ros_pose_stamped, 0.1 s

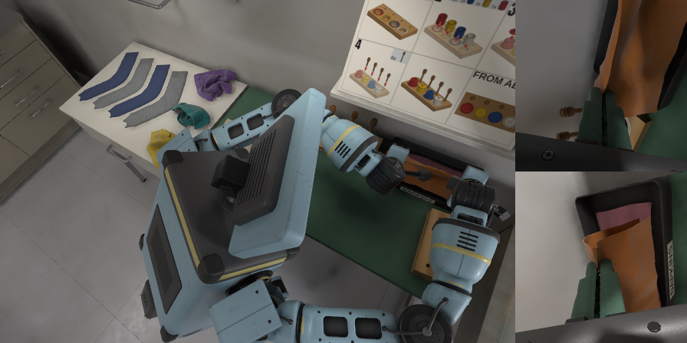R 739 -174 966, 57 35 -74, -63 -40 -67, 2. L 637 -19 967, 66 41 -63, -53 -34 -78, 2. Base. Camera 148 -361 1813, 9 51 -85, 90 -41 -15
right_pose: {position: {x: 0.7385, y: -0.1740, z: 0.9655}, orientation: {x: -0.817, y: 0.453, z: -0.175, w: 0.311}}
right_gripper: {position: 0.0019}
left_pose: {position: {x: 0.6373, y: -0.0185, z: 0.9671}, orientation: {x: -0.791, y: 0.436, z: -0.208, w: 0.376}}
left_gripper: {position: 0.0019}
base: {forward: 0.0000, left: 0.0000, turn_left: 0.000}

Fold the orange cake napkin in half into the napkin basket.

right_pose: {position: {x: 0.7547, y: -0.1724, z: 0.9646}, orientation: {x: -0.802, y: 0.445, z: -0.196, w: 0.347}}
right_gripper: {position: 0.0000}
left_pose: {position: {x: 0.6543, y: -0.0170, z: 0.9664}, orientation: {x: -0.783, y: 0.436, z: -0.216, w: 0.387}}
left_gripper: {position: 0.0000}
base: {forward: -0.0002, left: 0.0001, turn_left: 0.000}
